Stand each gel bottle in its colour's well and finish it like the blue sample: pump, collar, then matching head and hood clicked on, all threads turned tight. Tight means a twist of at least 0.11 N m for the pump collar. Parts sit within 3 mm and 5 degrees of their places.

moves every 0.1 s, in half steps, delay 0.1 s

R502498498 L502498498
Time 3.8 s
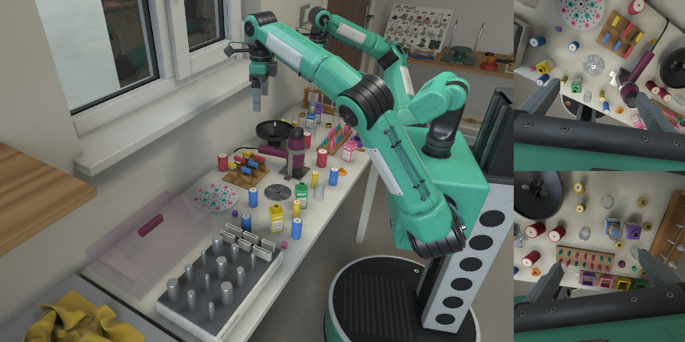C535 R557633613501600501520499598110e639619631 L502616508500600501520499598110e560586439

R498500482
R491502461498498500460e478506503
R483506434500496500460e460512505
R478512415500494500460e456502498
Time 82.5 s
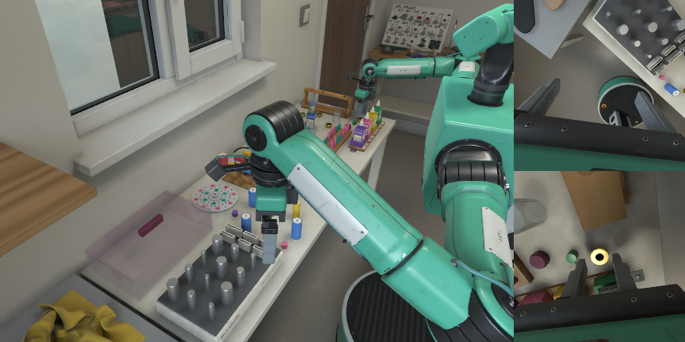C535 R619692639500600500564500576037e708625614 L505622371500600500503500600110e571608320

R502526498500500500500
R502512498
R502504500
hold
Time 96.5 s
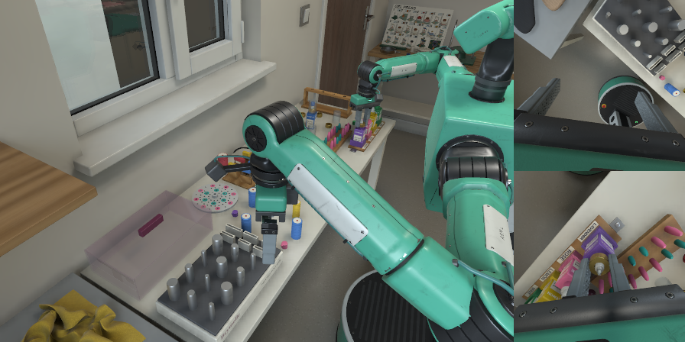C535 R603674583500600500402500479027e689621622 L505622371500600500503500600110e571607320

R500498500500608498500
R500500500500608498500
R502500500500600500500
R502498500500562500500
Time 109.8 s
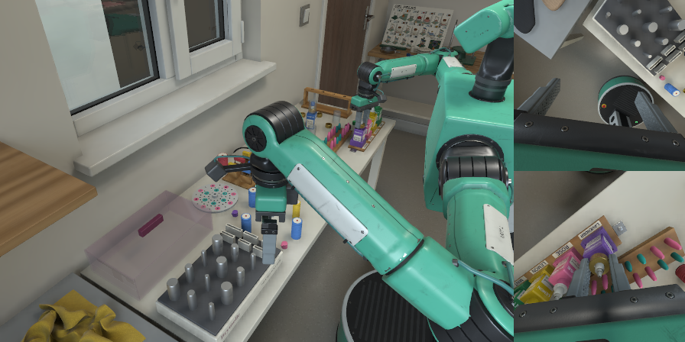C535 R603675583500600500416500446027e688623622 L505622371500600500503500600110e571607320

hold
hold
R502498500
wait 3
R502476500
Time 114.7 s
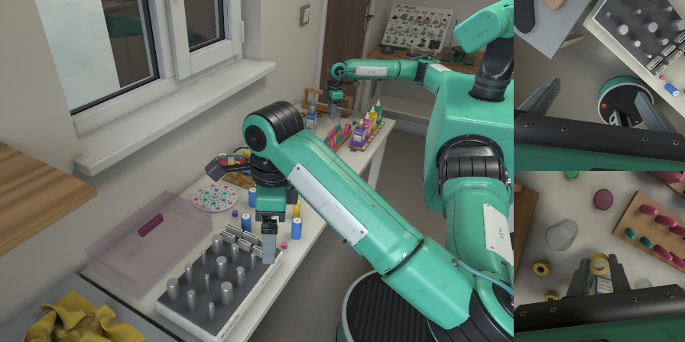C535 R582679622500600500521500402027e677630624 L505622371500600500503500600110e571607320

R554430459500424500500
R565446452500422500500
R574462446500424500500
R579476441500424498500
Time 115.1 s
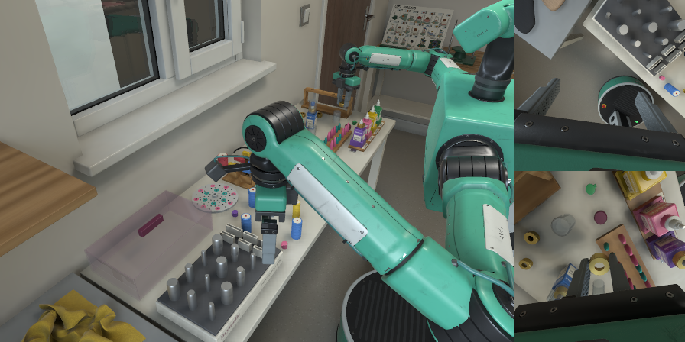C535 R594665613499600500570501429027e689621622 L505622371500600500503500600110e571607320

R579486441498428498500
R570494447498434500500
R556502458498446500500
R540508470498460500500e533480482
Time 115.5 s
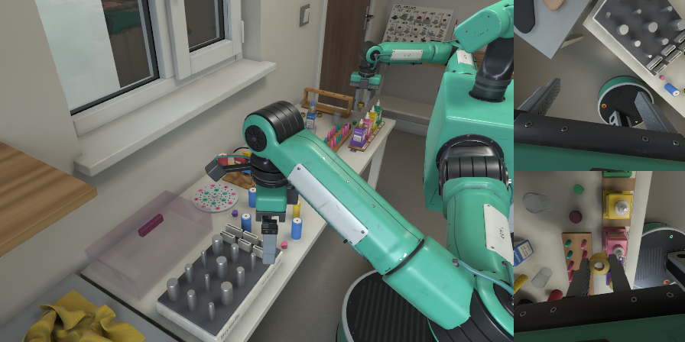C535 R610662602499600500596501473027e703610616 L505622371500600500503500600110e571607320

R521506483500478500500
R507502494500494500500
hold
hold
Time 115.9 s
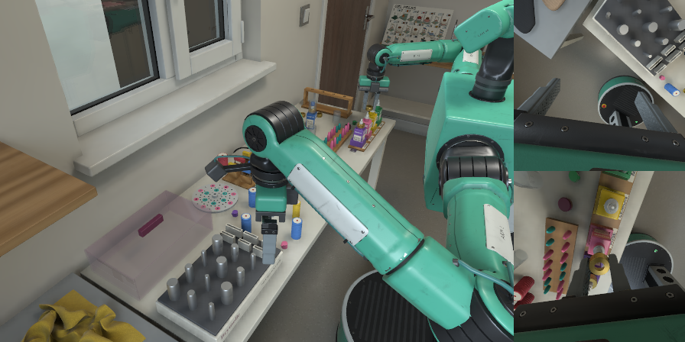C535 R613663598500600500599500487027e705609615 L505622371500600500503500600110e571607320

R502516500500500500500
R502534500
R500538500
R500534500
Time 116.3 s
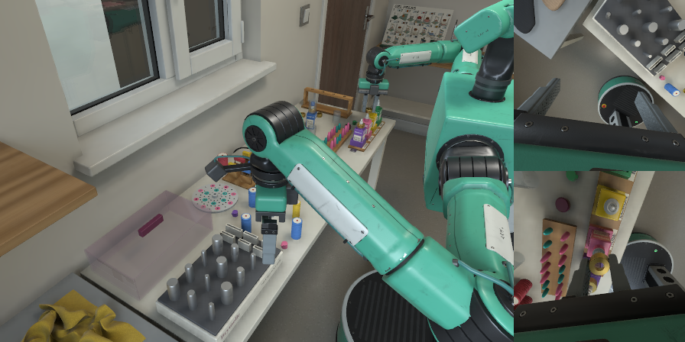C535 R613668599500600500599500487027e705609615 L505622371500600500503500600110e571607320

R502524500
R502514500
R502506500
hold
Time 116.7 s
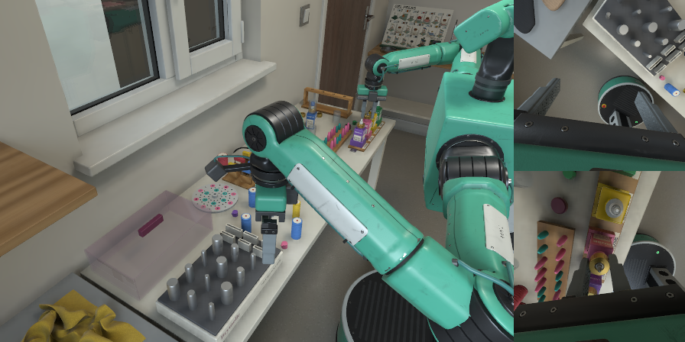C535 R613673599500600500599500487027e705610615 L505622371500600500503500600110e571607320

hold
R502504500500544500500
R502504500500590500500
R502504500500608500500
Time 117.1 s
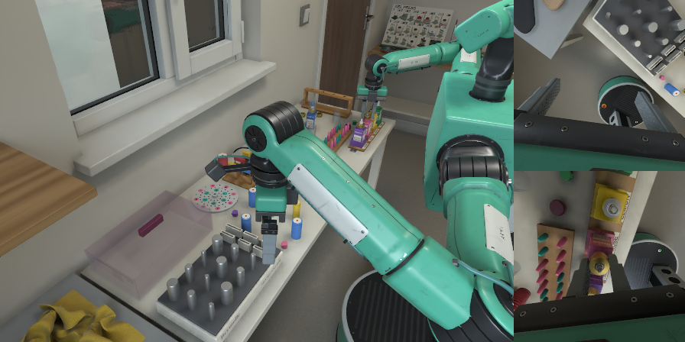C535 R613673599500600500594500465027e705609615 L505622371500600500503500600110e571607320

R502504500500608500500
R502504500500608498500
R502504500500608498500
R502504500500610498500
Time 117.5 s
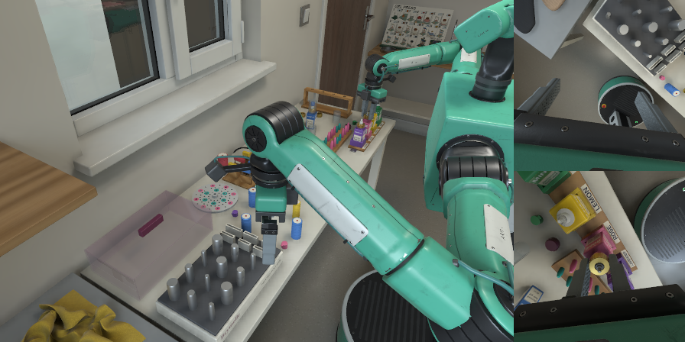C535 R613673599500600500540500408027e705609615 L505622371500600500503500600110e571607320

R502504500498608498500
R502504500498610498500
R502504500500608498500e498506502
R502504500500608498500
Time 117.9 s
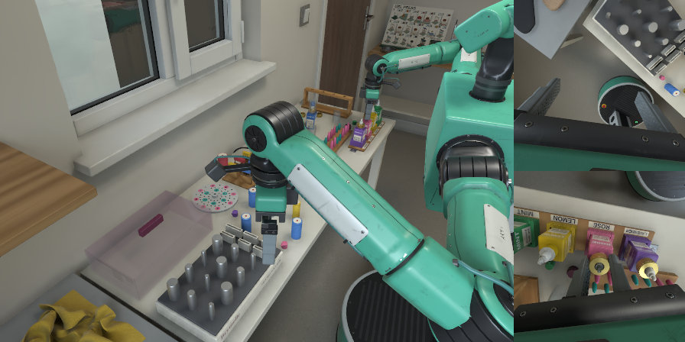C535 R613673599500600500461500408027e705609615 L505622371500600500503500600110e571607320

R502504500498608498500
R502504500498610500500
R502504500498608500500
R502504500498608498500
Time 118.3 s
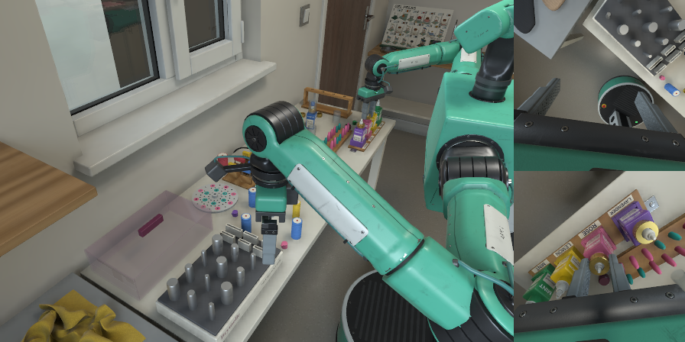C535 R613673599499600500406500465027e705608615 L505622371500600500503500600110e571607320

R502504500498608498500e500506502
R502504500498608498500
R502504500500610498500
R502504500500610498500
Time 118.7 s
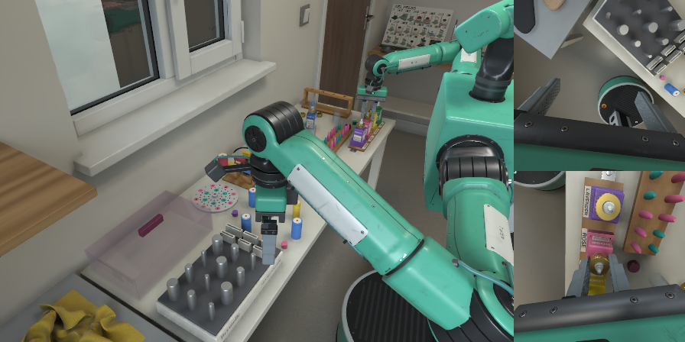C535 R613673599500600500410500543027e705609615 L505622371500600500503500600110e571607320

R502504500498600498500
R504502499498564498500
hold
hold
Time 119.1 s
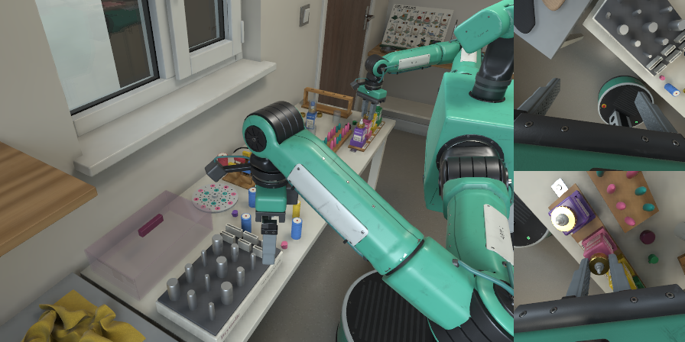C535 R613673599499600500449500586027e705608615 L505622371500600500503500600110e571607320

hold
R502502500500500500510
R502502500500500500509
hold
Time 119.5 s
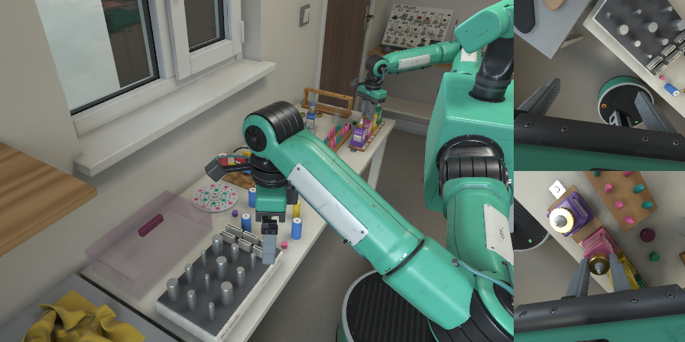C535 R613674599499600500449499586036e705608615 L505622371500600500503500600110e571607320

R502500500
R502500500500476500500
R502498500500434500500
R502498500500404500500
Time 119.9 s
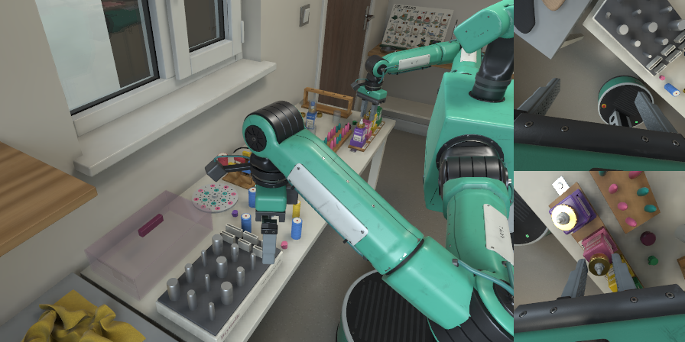C535 R613674599500600500431500572036e705608615 L505622371500600500503500600110e571607320

R502498500500392500500
R502498500500392502500e498506500
R502500500500392502500
R502500500500392502500
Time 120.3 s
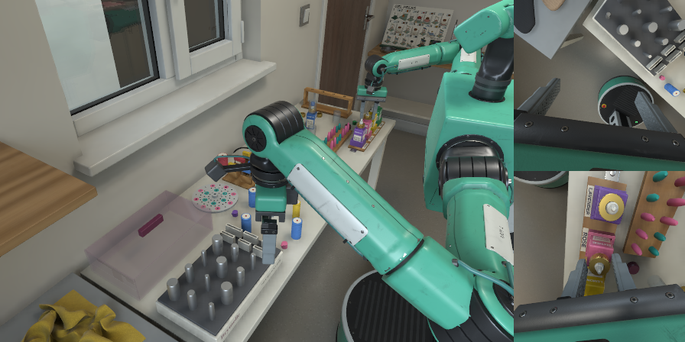C535 R613674599500600500400500500036e705609615 L505622371500600500503500600110e571607320

R502498500500392502500
R502498500500392502500
R502500500500392502500
R502500500500394502500
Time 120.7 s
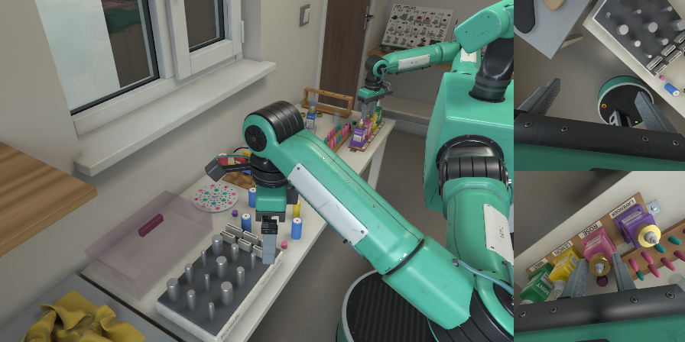C535 R613674599500600499432499427036e705609615 L505622371500600500503500600110e571607320

R502498500500394502500
R502498500500392502500e496508501
R500498500500392502500
R500500500500392502500
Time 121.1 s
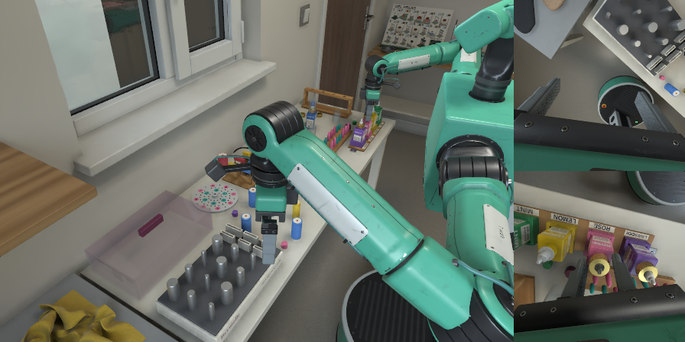C535 R613674599500600499505499400036e705609615 L505622371500600500503500600110e571607320

R502500500500390502500
R502498500500392502500
R502498500502394502500
R502500500502392502500
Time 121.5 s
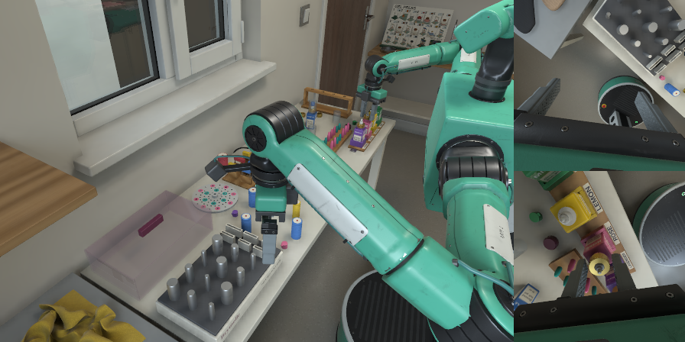C535 R613674599500600500576500435036e705609615 L505622371500600500503500600110e571607320

R502500500500392502500
R502498500500394500500
R502498500500394500500
R502500500500394502500e498506500
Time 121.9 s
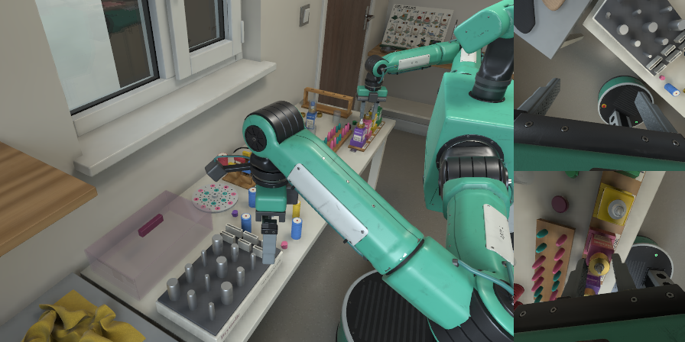C535 R613674598500600500599500511036e705609615 L505622371500600500503500600110e571607320

R502500500500392502500
R502498500500392502500
R502498500500394500500
R502498500500392500500
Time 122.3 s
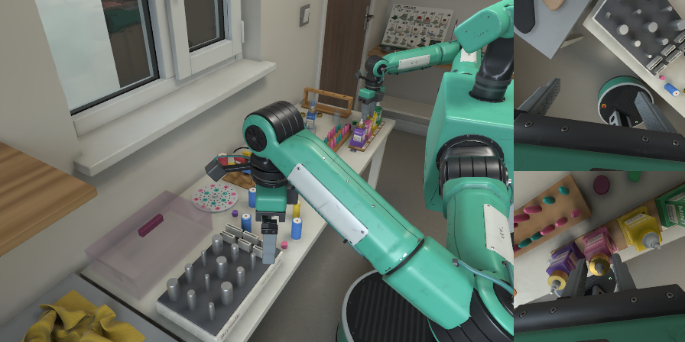C535 R613674599500600499561501580036e705609615 L505622371500600500503500600110e571607320

R502500500500392502500
R502500500500416502500
R502498500502458502500
hold
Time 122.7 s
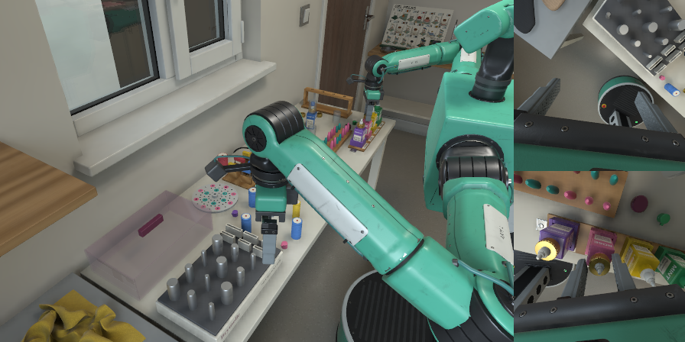C535 R613674598500600500506500600036e705609615 L505622371500600500503500600110e571607320

R502498500500500500500
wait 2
R502500500500502500464
hold
R502498500500500500500
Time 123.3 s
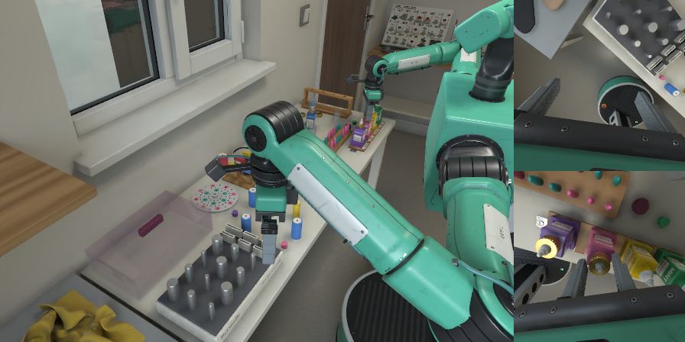C535 R613674598500600500507500600028e705609615 L505622371500600500503500600110e571607320

hold
R502498500500524500500
R502498500500568500500
R502500500500598500500
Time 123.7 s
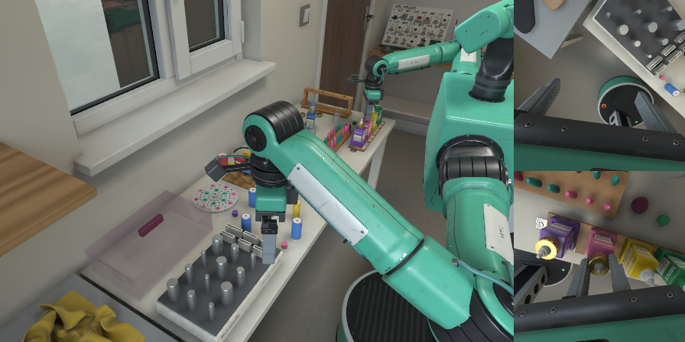C535 R613674599500600500521500598027e705609615 L505622371500600500503500600110e571607320

R502500500498606498500e500510502
R502498500498606498500
R502500500500608498500
R502500498500608498500
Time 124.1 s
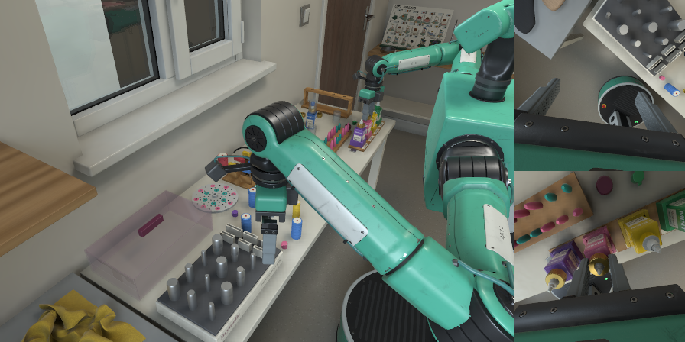C535 R613674599500600500584500554027e705610615 L505622371500600500503500600110e571607320

R502498500500608500500
R502498500500608500500
R502500500498608500500
R502500500498608498500
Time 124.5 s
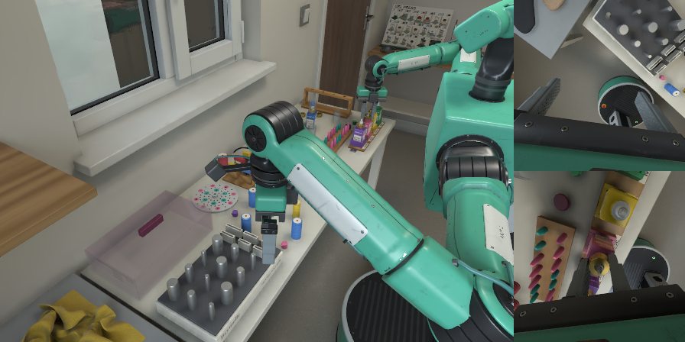C535 R613674599500600500597500476027e705609615 L505622371500600500503500600110e571607320

R502498500500608498500
R502498500500606498500
R504500499500608498500
R504500499500610498500
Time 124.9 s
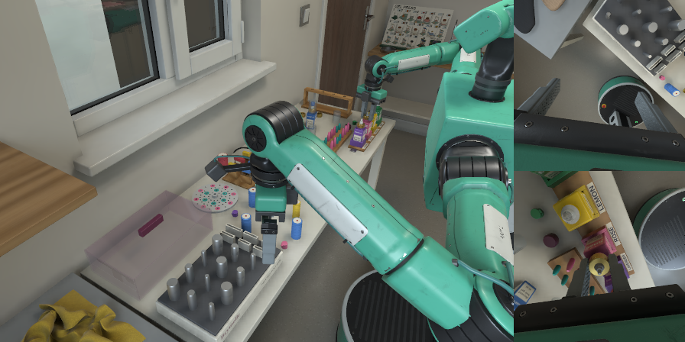C535 R613674599500600500558500419027e705609615 L505622371500600500503500600110e571607320

R503500497500608498500e498508502
R502498498498608498500
R502498500498608498500
R502500500498606498500
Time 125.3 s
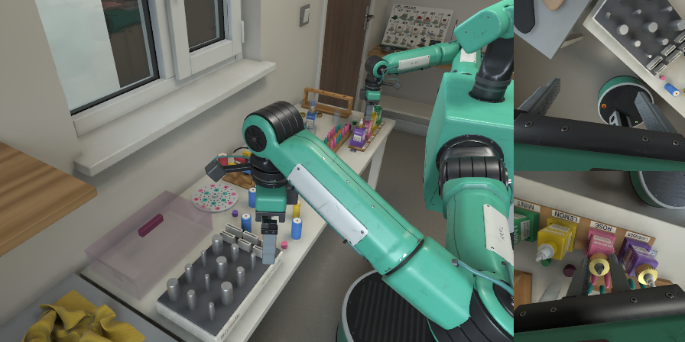C535 R613674599500600500470500405027e705609615 L505622371500600500503500600110e571607320

R502498498498608500500
R502500498500608500500
R502500498498608498500
R502498498498608498500
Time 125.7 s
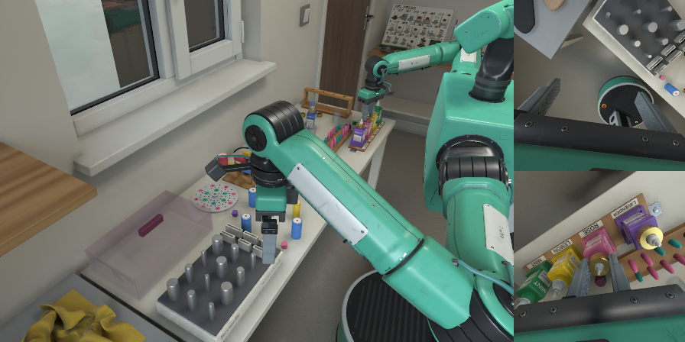C535 R613674599500600500415500447027e705609615 L505622371500600500503500600110e571607320

R502498498498608500500
R502498500498608500500e502504500
R502498500498608500500
R500500500500608498500
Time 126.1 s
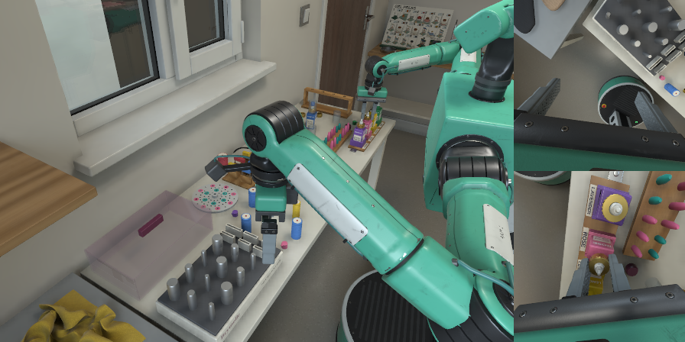C535 R613674599499600500406500535027e705609615 L505622371500600500503500600110e571607320

R502500498500608498500
R502498498500584500500
R502498500498540500500
hold
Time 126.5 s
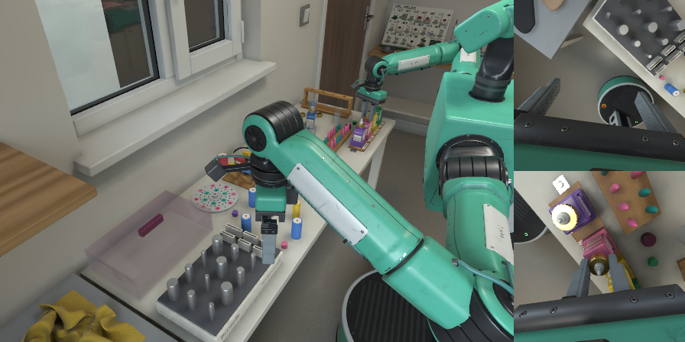C535 R613675599500600500448500586027e705609615 L505622371500600500503500600110e571607320

hold
hold
R502498498500500500510
R502498498500500500509
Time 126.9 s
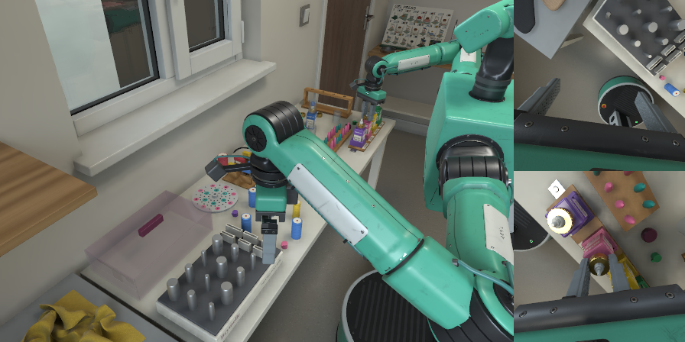C535 R613675599500600500450500586033e705609615 L505622371500600500503500600110e571607320

hold
hold
R502500502500476500500
R502500500500432502500
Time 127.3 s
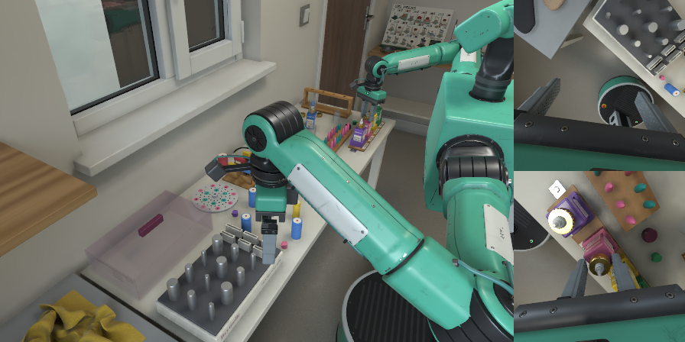C535 R613675599500600499444500583036e705609615 L505622371500600500503500600110e571607320

R502498500500402502500
R502498500500394502500
R502500500500392502500
R502500500502392502500e500510502
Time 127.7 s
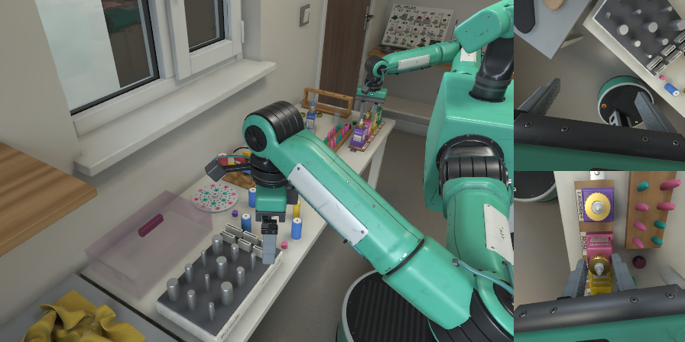C535 R613675598500600499402500520036e705608615 L505622371500600500503500600110e571607320

R502498500502392502500
R500498500500392502500
R502500500500392500500
R502498500500392502500
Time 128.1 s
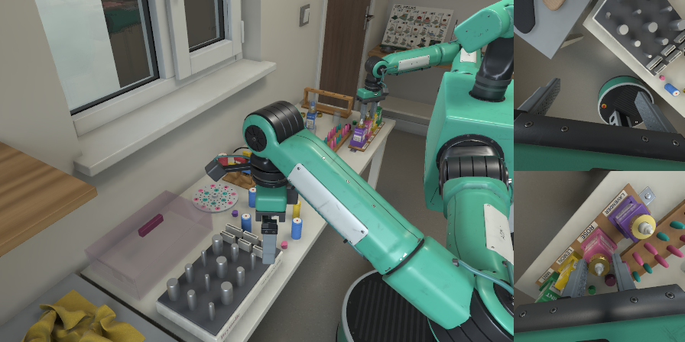C535 R613675598500600500418500443036e705609615 L505622371500600500503500600110e571607320

R502498500500392502500
R502498500500392502500
R502500500500392502500
R502500500500392502500
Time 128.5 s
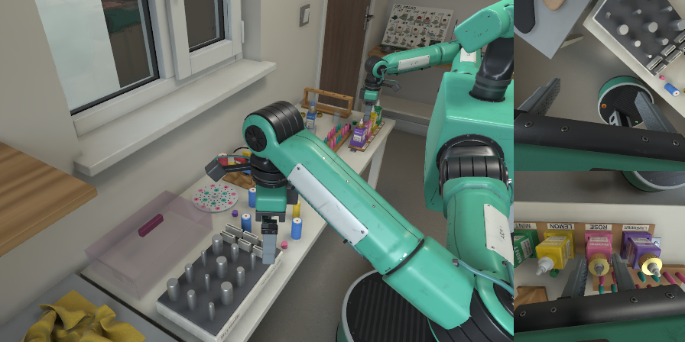C535 R613675598500600499486499401036e705609615 L505622371500600500503500600110e571607320

R502498500500394502500
R502498500500392502500
R502498500502392502500
R502498500502392502500
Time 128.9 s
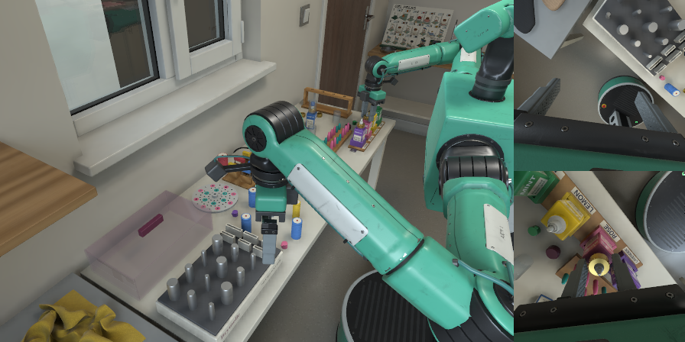C535 R613674598500600500562500421036e705608615 L505622371500600500503500600110e571607320

R502500500500394500500e498510502
R502500500500394500500
R500498500500392502500
R502498500500392502500
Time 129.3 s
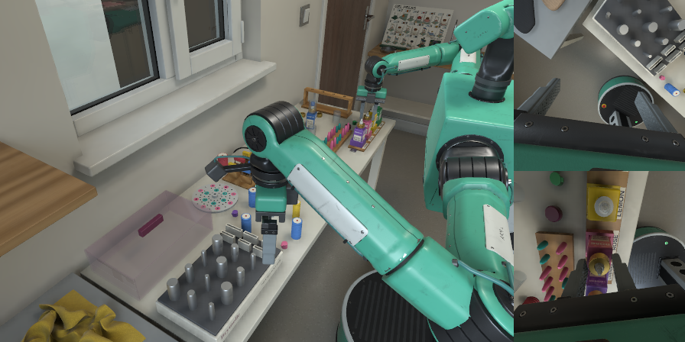C535 R613674598500600500600500490036e705609615 L505622371500600500503500600110e571607320

R502500500500392502500
R502500500500392500500
R502498502500390500500
R502498500500390502500
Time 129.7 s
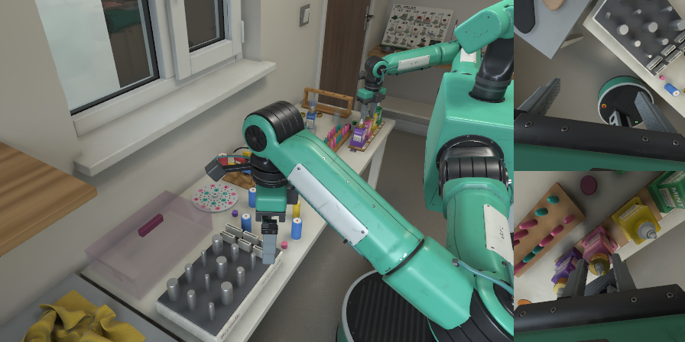C535 R613675599500600499575500566036e705609615 L505622371500600500503500600110e571607320

R502498500500392502500
R502498500502392502500
R502500500500416502500
R502500500500460500500
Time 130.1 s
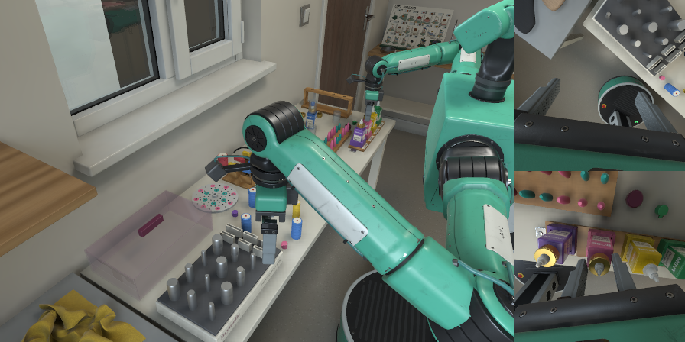C535 R613674598500600499511501599036e705608615 L505622371500600500503500600110e571607320

hold
hold
R502498500500502500464
hold
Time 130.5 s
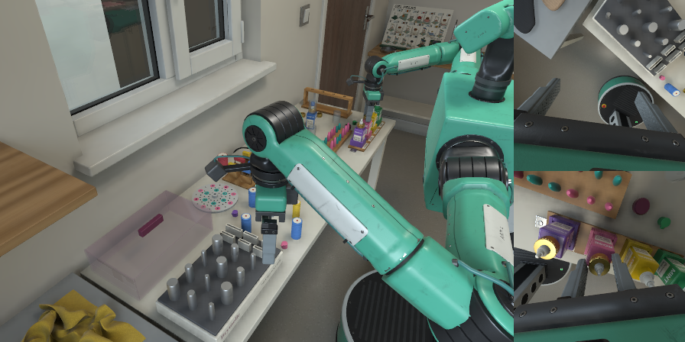C535 R613674598500600500506500600036e705609615 L505622371500600500503500600110e571607320

hold
hold
hold
hold
R502500500500506502500
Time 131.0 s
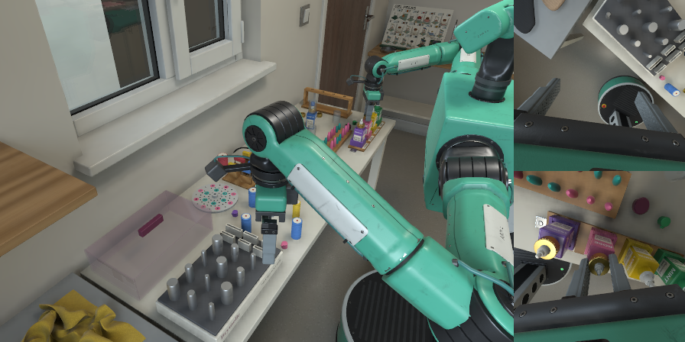C535 R613674598500600500507500600027e705609615 L505622371500600500503500600110e571607320

R502500500500544500500e502508502
R502500500500586498500
R500500500500604498500
R502500500500606500500
